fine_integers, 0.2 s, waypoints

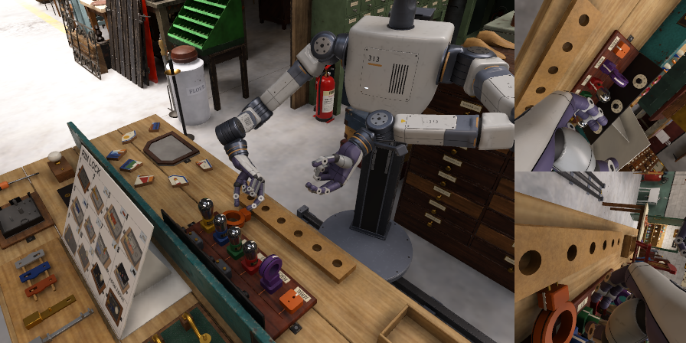R 631 -243 79, 78 5 -63, -16 98 -11, 24, tips 15 27 124, 24 66 125, 6 66 125, -10 40 66, -22 39 60. L 609 -40 240, 80 -55 24, -27 3 96, 45, tips 15 -17 124, 24 -76 125, 7 -77 126, -10 -40 66, -21 -39 59. Base. Camera 1260 206 794, -67 -42 -61, -49 87 -6
63107,-24266,7913,-2352,22358,-370,2445,1475,2686,12428,2409,6637,12517,602,6625,12532,-973,4023,6599,-2161,3918,5990,60920,-3987,24024,12647,5624,9261,4463,1464,-1684,12436,2375,-7614,12536,667,-7682,12563,-988,-4014,6570,-2121,-3866,5911,0,0,0

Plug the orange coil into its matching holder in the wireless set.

63170,-24299,7680,-2307,22339,-354,2442,1494,2645,12462,2335,6663,12552,600,6646,12539,-958,3984,6649,-2070,3885,5950,60905,-3962,24030,12643,5627,9264,4487,1475,-1612,12433,2372,-7619,12534,670,-7677,12564,-998,-4045,6554,-2085,-3871,5913,25,64,-2
